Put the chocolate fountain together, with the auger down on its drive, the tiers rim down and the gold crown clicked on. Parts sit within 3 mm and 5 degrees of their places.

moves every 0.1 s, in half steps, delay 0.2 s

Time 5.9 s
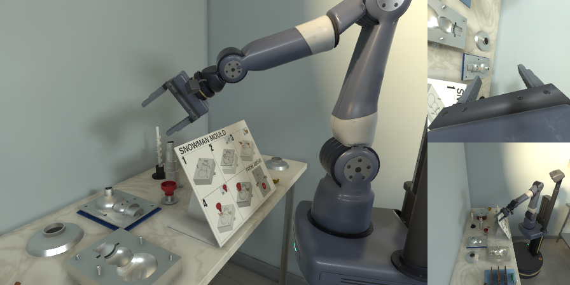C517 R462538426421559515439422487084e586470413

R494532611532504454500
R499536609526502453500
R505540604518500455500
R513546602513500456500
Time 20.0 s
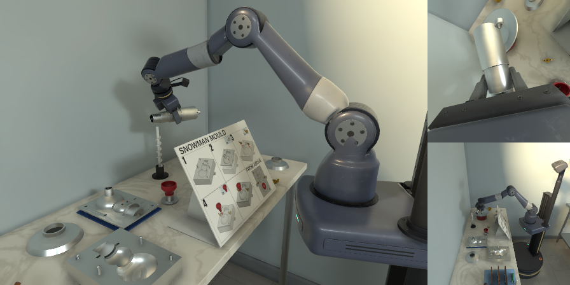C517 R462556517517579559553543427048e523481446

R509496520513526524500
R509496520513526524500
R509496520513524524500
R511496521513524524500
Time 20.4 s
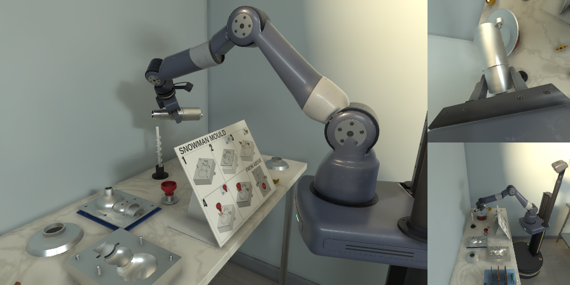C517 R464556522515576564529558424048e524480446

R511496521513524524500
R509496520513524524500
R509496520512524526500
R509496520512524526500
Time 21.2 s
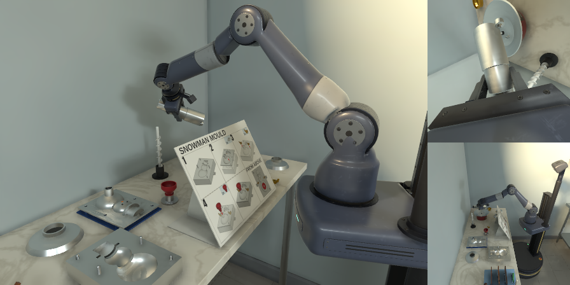C517 R467555531511568572477572435048e526479449

R509496520513520529500
R510498518512520531500
R510500518510520530500
R509504520510520530500
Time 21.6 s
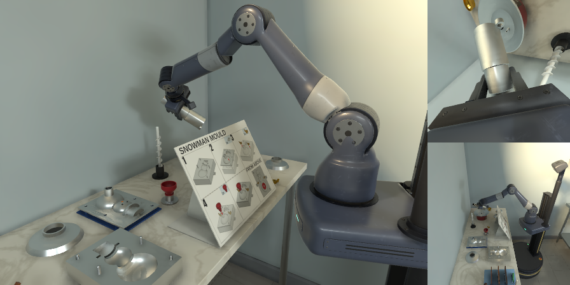C517 R469555535508564576452570447048e527479450

R507508519510520530500
R508512517509518531500
R508514517509518531500
R510516518509518531500
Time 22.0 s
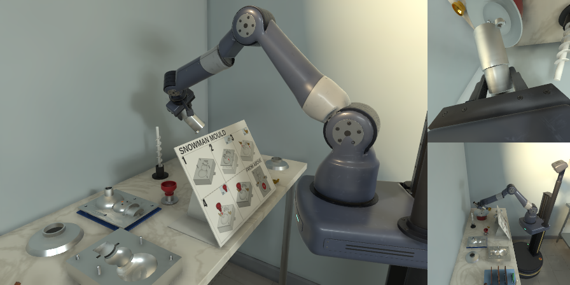C517 R470557540505560580430559460048e528479452

R508520517509518531500
R508520517508518533500
R508522514508516533500
R508524514508516533500
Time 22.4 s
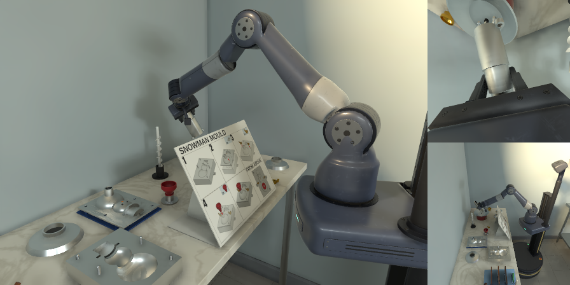C517 R471562543503557582415545472048e527481454

R506524513508516533500
R506524513506516532500
R505522510506514532500
R505516508506512532500
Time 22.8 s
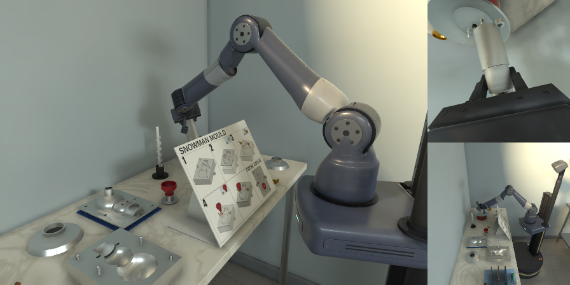C517 R472567547499552585404523485048e526484456

R504510505505510526500
R503504502503508518500
R503500499501504510500
hold
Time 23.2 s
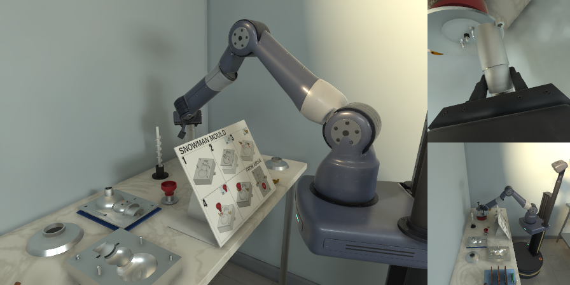C517 R473571548496548587400502495048e525487458

R503496499
hold
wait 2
R516496512
R534496525
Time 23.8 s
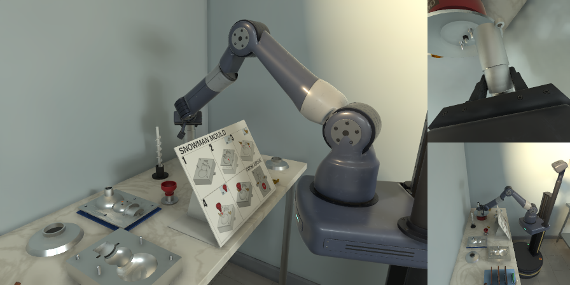C517 R473571549496548587400500495048e525487458

R547496538
R551498540501498503500
R552498541
R552496541
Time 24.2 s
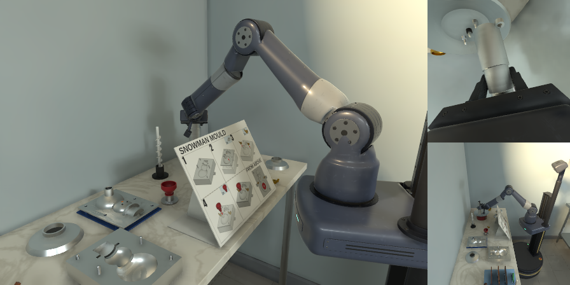C517 R481571556495548587400500495048e530485463

R545500534500498500500
R536506526
R519514514
R509520505
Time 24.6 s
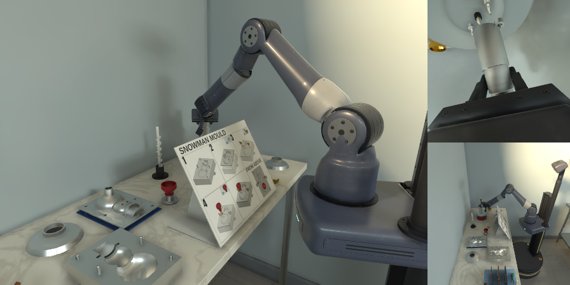C517 R490572563494549587400499493048e534485466

R501522498
R501520498
R501516498
R501514498
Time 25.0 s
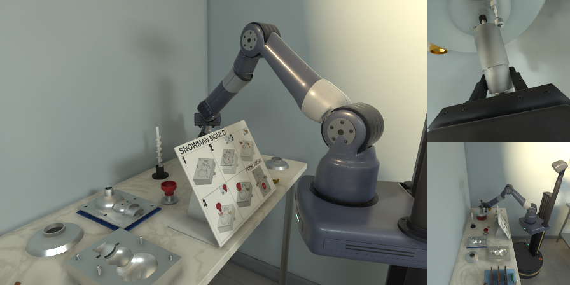C517 R491577564494548587400499493048e534488469

R502508497
hold
hold
hold
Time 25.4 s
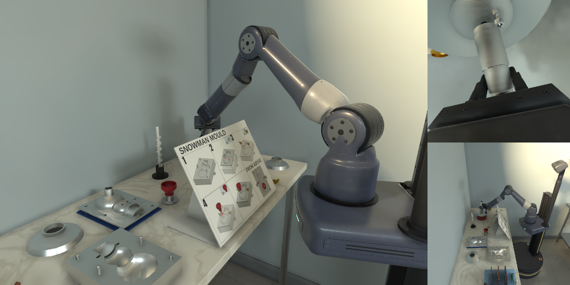C517 R492580564494549587400499494048e534489470

hold
R502504501
R502510501
R500512500
R501508498
R501504498
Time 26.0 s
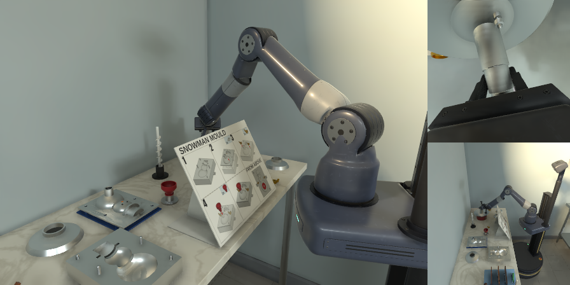C517 R492582564494549587400499494048e533490470

hold
hold
R502500501502500501528
R502498501
hold
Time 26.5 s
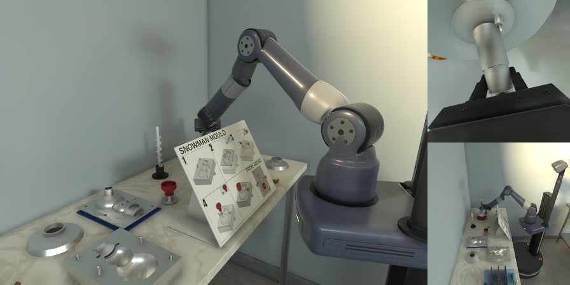C517 R492582564494549587400499494048e533491471

hold
hold
hold
hold
hold
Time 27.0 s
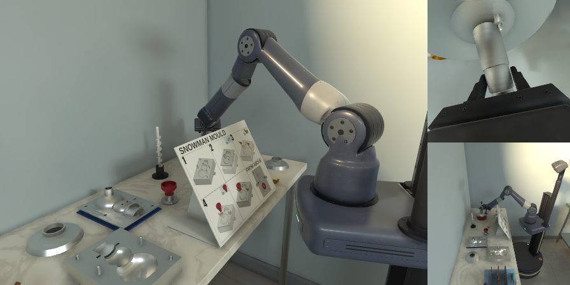C517 R492582564494548587400499494057e533491471

hold
hold
hold
hold
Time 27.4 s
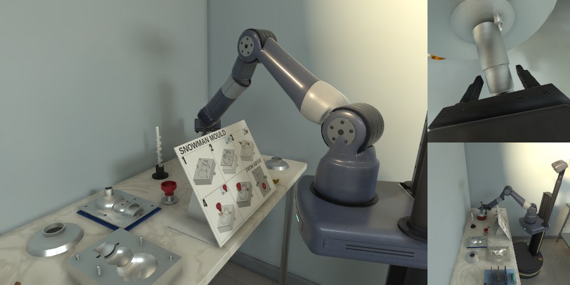C517 R492582564494548587400499494076e533491471

hold
hold
R503486476500500500494
R502474454498498499500
